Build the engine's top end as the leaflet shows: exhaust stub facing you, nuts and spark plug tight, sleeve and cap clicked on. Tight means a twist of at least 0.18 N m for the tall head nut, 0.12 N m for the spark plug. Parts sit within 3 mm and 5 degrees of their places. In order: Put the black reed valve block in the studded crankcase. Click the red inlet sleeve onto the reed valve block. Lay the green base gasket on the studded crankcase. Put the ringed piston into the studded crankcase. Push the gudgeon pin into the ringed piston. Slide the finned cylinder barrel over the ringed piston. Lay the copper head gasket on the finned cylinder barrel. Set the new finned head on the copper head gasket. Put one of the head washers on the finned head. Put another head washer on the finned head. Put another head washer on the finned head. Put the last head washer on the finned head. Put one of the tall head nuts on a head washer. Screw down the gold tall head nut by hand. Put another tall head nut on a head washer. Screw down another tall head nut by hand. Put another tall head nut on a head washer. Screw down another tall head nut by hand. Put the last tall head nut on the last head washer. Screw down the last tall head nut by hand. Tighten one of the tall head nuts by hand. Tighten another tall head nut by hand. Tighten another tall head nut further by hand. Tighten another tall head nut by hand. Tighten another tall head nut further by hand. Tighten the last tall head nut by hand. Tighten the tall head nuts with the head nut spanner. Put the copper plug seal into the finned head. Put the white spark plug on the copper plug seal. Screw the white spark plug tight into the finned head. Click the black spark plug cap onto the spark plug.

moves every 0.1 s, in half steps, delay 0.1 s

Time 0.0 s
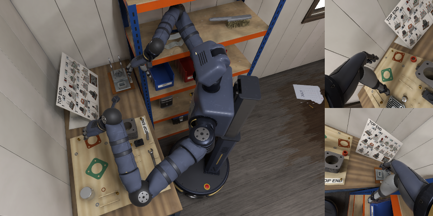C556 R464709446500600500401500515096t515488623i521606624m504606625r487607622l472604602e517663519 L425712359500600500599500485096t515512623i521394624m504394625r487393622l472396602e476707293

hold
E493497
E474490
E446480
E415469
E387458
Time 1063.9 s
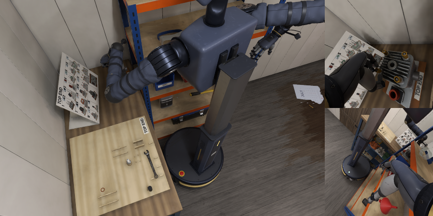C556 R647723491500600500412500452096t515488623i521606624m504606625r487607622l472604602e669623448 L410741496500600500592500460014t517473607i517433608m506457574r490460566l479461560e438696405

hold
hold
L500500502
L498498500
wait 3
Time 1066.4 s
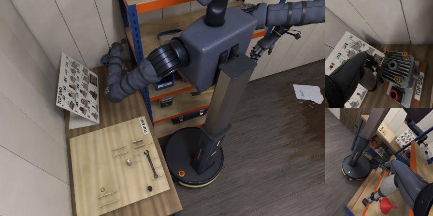C556 R647723491500600500412500452096t515488623i521606624m504606625r487607622l472604602e669623449 L410741496500600500592500460000t517464606i518441608m506457569r490460562l479460556e438696405

L499500502500506500500t505470474i508532471m500500497r500500497l500500498e493492496
L499500502500516500500
L499500502500524500500m500500497r500499497l500499498
L497500503500528500500
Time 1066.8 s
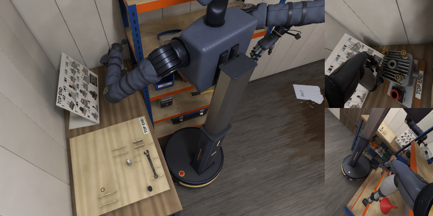C556 R647723491500600500412500452096t515488623i521606624m504606625r487607622l472604602e669623449 L410741496499600500588501453000t518464606i518441609m506457566r490460559l479460554e437695403

L497500503500522498500
L499500502500512498500m500499498r500499499l500499499
hold
L499502504
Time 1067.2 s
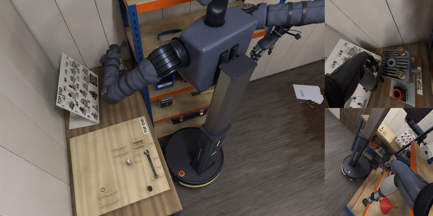C556 R647723491500600500412500452096t515488623i521606624m504606625r487607622l472604602e669623449 L410741495500600500582500443001t519464606i518440609m506456563r490459557l478458552e435693400

Lm500499500r499499499l500500499
L499502504500508500500
L499502504500520500500
L499502504500528500500
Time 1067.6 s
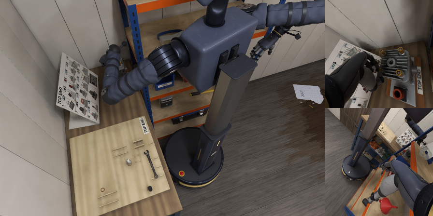C556 R648723491500600500412500452096t515488623i521606624m504606625r487607622l472604602e669623449 L410741495500600500581500441001t520464606i518440609m506455563r490458556l478458551e435693400

L499502504500530500500
L499502506500524500500
hold
hold
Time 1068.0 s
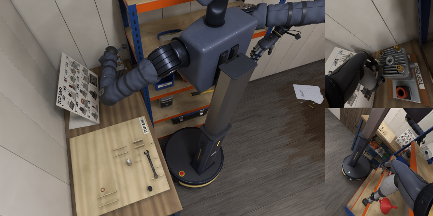C556 R647723491500600500412500452096t515488623i521606624m504606625r487607622l472604602e669623449 L409741495499600500569500427001t522464606i518440609m506455563r490458556l478458551e433690397

L499502502500500500500
hold
hold
Lt500471475i509533470r500499500
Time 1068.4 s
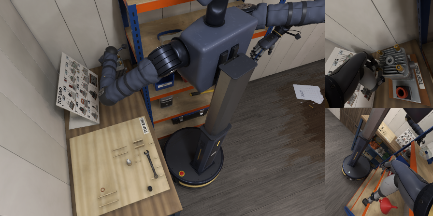C556 R648723491500600500412500452096t515488623i521606624m504606625r487607622l472604602e669623449 L409741495499600500569501428001t522464606i518440609m506455563r490458556l478458551e433690397

L499502504t499474479i507530475
Lt499488493i503515492
Lt500501500i500499500r500501500
Lt500502500i500498500
Lt500503500i499496500
Lt500504500i499495500
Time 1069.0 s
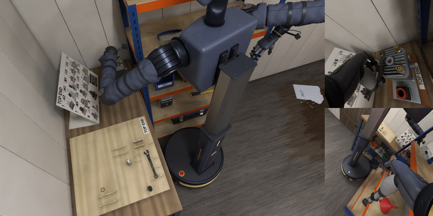C556 R647723491500600500412500452096t515488623i521606624m504606625r487607622l472604602e669623448 L409741496499600500569500427004t522466607i518439609m506455563r490458556l478458551e433690397

Lt498509501i499493500m500501504r500501504l500501503
Lt497507501i500495499m500500506
Lt497504499i500498499m500500506r500501507l501502506
Lt497500499m500500506l501500503
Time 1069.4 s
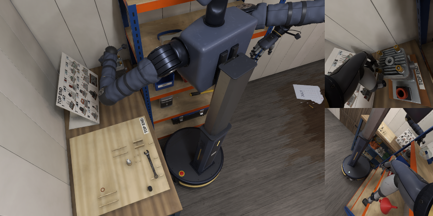C556 R647723491500600500412500452096t515488623i521606624m504606625r487607622l472604602e669623448 L409741496499600500568500427015t520474607i517432608m506456568r490459560l478459554e433690397

Lm500501505r500500504l500499503
Lm500501504r500500502l500500502
Lr500500502
hold
Lr500500501l501500501
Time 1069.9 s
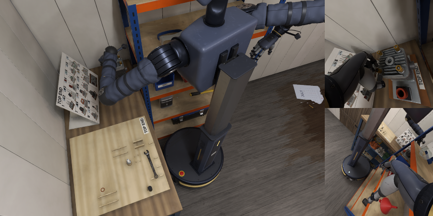C556 R647723491500600500412500452096t515488623i521606624m504606625r487607622l472604602e669623449 L409741496499600500568500427014t517474606i517432608m506457574r490460565l478460558e433690397

hold
Ll500501501
Ll500501501
L500500500506498492500
L500500500514492482500
L500500498520488479500
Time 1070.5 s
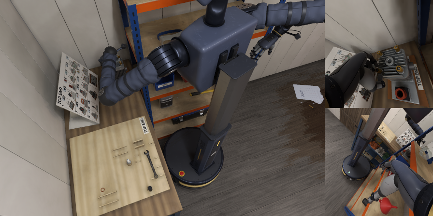C556 R647723491500600500412500452096t515488623i521606624m504606625r487607622l472604602e669623449 L410741496501600502569500427014t517474606i517432608m506457574r490460566l479461560e434690396

L500498498522486479500
L500498498522486481500
L500500498522486481500
L500500500523486482500
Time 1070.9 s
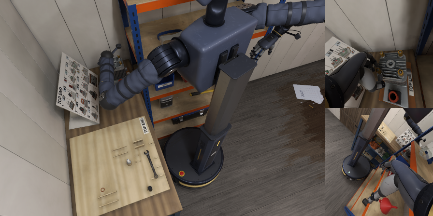C556 R647723491500600500412500452096t515488623i521606624m504606625r487607622l472604602e669623449 L410741496517596520577500436014t517474606i517432608m506457574r490460566l479461560e435691392

L500500498523486482500
L501500498525488482500
L500502498525488484500
L500502498523486484500
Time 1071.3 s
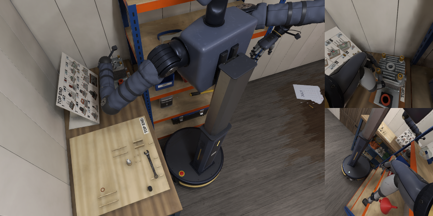C556 R647723491500600500412500452096t515488623i521606624m504606625r487607622l472604602e669623449 L410740497526588539583500443014t517474606i517432608m506457574r490460566l479461560e437693386

L502500500523486484500
L502500500525486486500
L502502500525486486500
L501502498525488486500
